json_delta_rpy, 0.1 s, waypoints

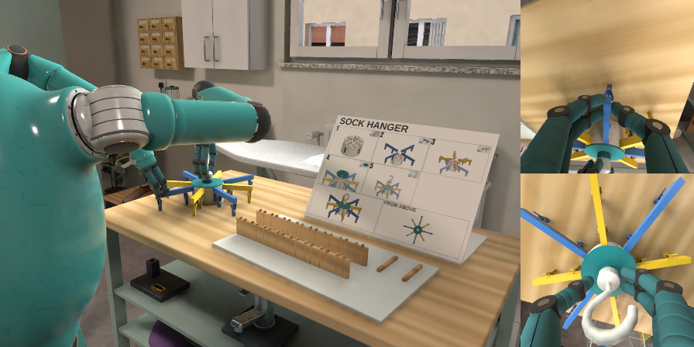R 523 -252 93, 0 1 -100, -99 13 0, 37, tips 0 -27 145, 12 27 147, -12 27 147. L 414 -140 56, 19 -29 -94, 72 69 -7, 6, tips 0 12 145, 12 -11 146, -12 -11 146. Base. Camera -675 -609 453, 95 15 -28, 16 -99 0

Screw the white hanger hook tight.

{"right": {"position": {"x": -0.2, "y": 2.2, "z": 0.2}, "rotation": {"roll": 0.0, "pitch": -0.1, "yaw": 15.4}, "thumb": {"thumb_x": 0.0, "thumb_y": 0.3, "thumb_z": -0.1}, "index": {"index_x": 0.0, "index_y": 0.3, "index_z": -0.1}, "middle": {"middle_x": 0.0, "middle_y": 0.7, "middle_z": -0.1}}, "left": {"position": {"x": -0.1, "y": 0.0, "z": 0.9}, "rotation": {"roll": 0.0, "pitch": -0.1, "yaw": -0.4}, "grip": 0.00, "thumb": {"thumb_x": 0.0, "thumb_y": -7.1, "thumb_z": -3.0}, "index": {"index_x": 0.0, "index_y": 5.1, "index_z": -2.0}, "middle": {"middle_x": 0.0, "middle_y": 6.7, "middle_z": -2.9}}, "base": {"forward": -0.5, "left": -0.1, "turn_left": 0.0}}
